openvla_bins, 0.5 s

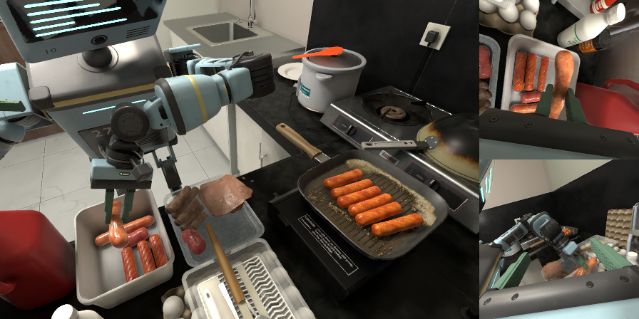R -435 -63 451, 100 2 5, 2 69 -72, 110. L -264 122 545, -22 95 22, -83 -7 -55, 23. Camera 640, -2 -75 -66

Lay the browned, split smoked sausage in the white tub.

128 128 128 128 128 128 255 89 167 124 140 123 120 50
